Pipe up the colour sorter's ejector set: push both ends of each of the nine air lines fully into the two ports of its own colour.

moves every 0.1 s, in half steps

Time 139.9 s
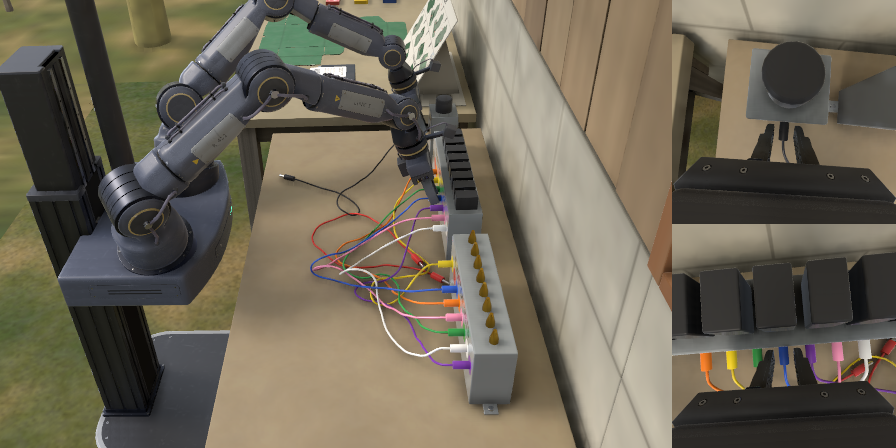C536 R546717573536593499497500400027e460629543 L548717655536593499497500400027e456628657

R482448479500506500500 L467444493500486500500e467462493
R479444454500514500500 L448442487500472500500
R484468425502524501500 L432460478500454500500
R491498404502530501500 L424486472502442501500
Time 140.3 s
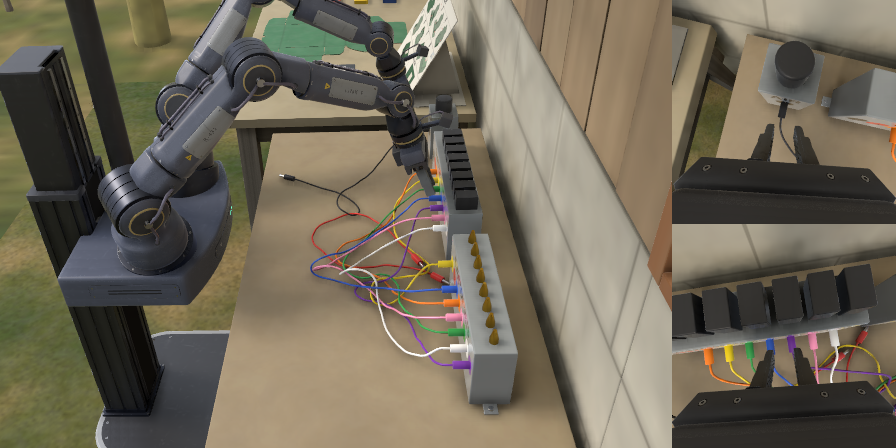C536 R543708565536593496488500401027e455622539 L539707653536593506516500401027e447617653

R495516397499534502500 L425502475502438501500
R494518399499534502500 L427504476500436500500
R493518400500534500500 L428502477499434502500
R494522399500534500500 L429504475499434502500
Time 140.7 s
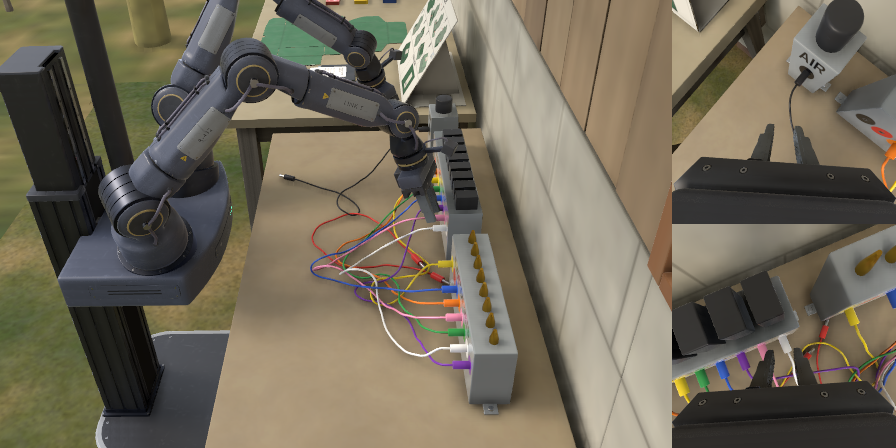C536 R542712543533594488464500407027e455620534 L524708647529593521558500419027e442609641

R494538408502532501500 L433504477500436500500
R495548417502530501500 L435504478500436500500
R495546438499520502500 L436504479500434500500
R496532461 L436506479499434502500e500494475
